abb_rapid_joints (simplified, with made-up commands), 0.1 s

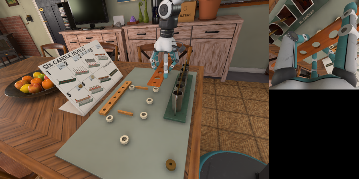R joints 8 30 118 7 26 -25, 536 -50 156, 9 4 -99, 98 19 10, 56, tips 0 -35 147, 103 -36 137, 20 30 147, -20 30 147, -99 -35 140. Torso joints 756. Base. Camera 275 525 455, 52 -64 -56, -82 -56 -12
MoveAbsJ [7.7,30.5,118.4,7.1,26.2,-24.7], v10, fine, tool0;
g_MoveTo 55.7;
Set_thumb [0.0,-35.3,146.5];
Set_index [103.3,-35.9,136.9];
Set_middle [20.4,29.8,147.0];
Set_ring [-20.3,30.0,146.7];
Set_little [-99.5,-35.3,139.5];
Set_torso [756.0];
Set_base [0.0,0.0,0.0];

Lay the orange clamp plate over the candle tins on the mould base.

MoveAbsJ [7.4,22.1,127.6,6.2,25.6,-23.7], v400, fine, tool0;
g_MoveTo 40.8;
Set_thumb [0.0,-26.4,143.2];
Set_index [99.4,-32.5,140.2];
Set_middle [17.1,19.5,143.8];
Set_ring [-16.3,20.5,143.5];
Set_little [-99.8,-32.4,140.1];
Set_base [-0.2,-0.2,0.0];
